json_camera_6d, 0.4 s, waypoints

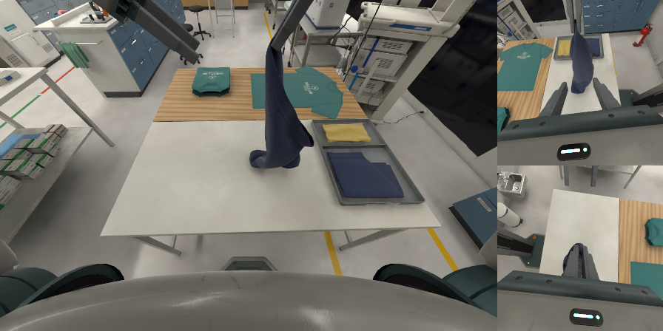R 70 -297 398, -50 50 71, 1 -82 58, 9. L -132 -273 390, 70 32 64, 16 81 -57, 64. Base. Head 0 54. Camera 1535, 0 -58 -82
{"right": {"position": [0.070, -0.297, 0.398], "rotation": [-0.868, -0.292, -0.402, 0.007, -0.816, 0.578], "gripper": 0.009}, "left": {"position": [-0.132, -0.273, 0.390], "rotation": [0.699, -0.498, -0.513, 0.157, 0.807, -0.569], "gripper": 0.064}, "base": [0.000, 0.000, 0.000], "head": [0.000, 0.951]}

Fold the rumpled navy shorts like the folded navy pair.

{"right": {"position": [0.069, -0.297, 0.397], "rotation": [-0.866, -0.292, -0.405, 0.006, -0.817, 0.577], "gripper": 0.006}, "left": {"position": [-0.183, -0.277, 0.375], "rotation": [0.683, -0.499, -0.534, 0.141, 0.807, -0.574], "gripper": 0.064}, "base": [0.000, 0.000, 0.000], "head": [-0.001, 0.951]}
